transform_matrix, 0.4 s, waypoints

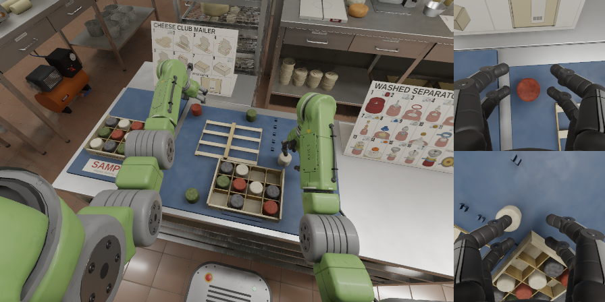R 544 -143 106, 5 -6 -100, -78 -63 0, 46, tips 19 -31 147, 18 31 147, -18 31 147, -18 -31 147. L 780 300 109, 54 -5 -84, -9 -100 0, 55, tips 19 36 147, 18 -36 146, -18 -36 147, -18 35 147. Base. Head 12 56. Camera 105 16 744, 54 12 -83, 21 -98 0
right matrix: 0.627 -0.778 0.052 0.544 -0.775 -0.629 -0.063 -0.143 0.081 -0.001 -0.997 0.106; gripper: 0.046; thumb: 0.019 -0.031 0.147; index: 0.018 0.031 0.147; middle: -0.018 0.031 0.147; ring: -0.018 -0.031 0.147
left matrix: 0.837 -0.093 0.540 0.780 -0.078 -0.996 -0.051 0.300 0.542 0.001 -0.840 0.109; gripper: 0.055; thumb: 0.019 0.036 0.147; index: 0.018 -0.036 0.146; middle: -0.018 -0.036 0.147; ring: -0.018 0.035 0.147
base: 0.000 0.000 0.000
head: 0.208 0.977

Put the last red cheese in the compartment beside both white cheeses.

right matrix: 0.347 -0.938 -0.002 0.561 -0.938 -0.347 -0.002 -0.182 0.002 0.003 -1.000 0.100; gripper: 0.045
left matrix: 0.837 -0.093 0.539 0.780 -0.078 -0.996 -0.051 0.300 0.542 0.001 -0.840 0.109; gripper: 0.056; thumb: 0.019 0.035 0.147; index: 0.018 -0.035 0.146
head: 0.211 0.977
